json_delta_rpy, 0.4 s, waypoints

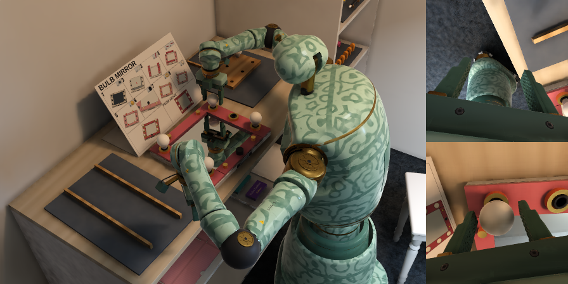R 511 -270 861, 0 1 -100, -97 25 1, 59. L 425 314 930, 1 0 -100, 49 -87 1, 72. Base. Camera 97 1177 2029, 21 -70 -68, -97 -24 -5

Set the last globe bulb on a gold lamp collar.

{"right": {"position": {"x": 0.7, "y": 0.1, "z": 6.1}, "rotation": {"roll": -0.2, "pitch": 0.2, "yaw": -0.1}}, "left": {"position": {"x": 0.0, "y": 0.7, "z": -0.3}, "rotation": {"roll": -0.3, "pitch": 0.0, "yaw": 0.3}}, "base": {"forward": 0.2, "left": -0.1, "turn_left": 0.0}}
